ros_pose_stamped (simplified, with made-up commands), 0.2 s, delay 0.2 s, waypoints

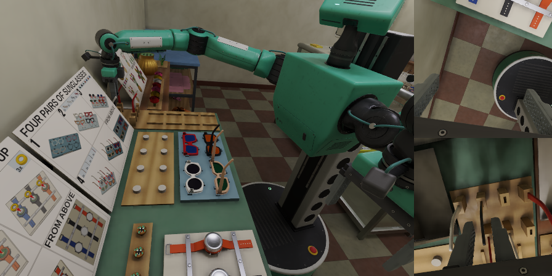R 781 -351 118, 0 -1 -100, -18 -98 1, 22. L 367 446 223, 0 0 -100, 0 -100 0, 110. Base. Camera 710 563 524, -31 -77 -57, -95 30 11
right_pose: {position: {x: 0.7810, y: -0.3513, z: 0.1181}, orientation: {x: 0.996, y: -0.092, z: 0.001, w: 0.006}}
right_gripper: {position: 0.0220}
left_pose: {position: {x: 0.3673, y: 0.4463, z: 0.2228}, orientation: {x: 1.000, y: 0.000, z: -0.001, w: 0.001}}
left_gripper: {position: 0.1100}
base: {forward: 0.0000, left: 0.0000, turn_left: 0.000}

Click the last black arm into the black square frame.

right_pose: {position: {x: 0.7810, y: -0.3513, z: 0.1021}, orientation: {x: 0.996, y: -0.092, z: -0.002, w: 0.006}}
left_pose: {position: {x: 0.3672, y: 0.4463, z: 0.2229}, orientation: {x: 1.000, y: 0.000, z: -0.001, w: 0.001}}
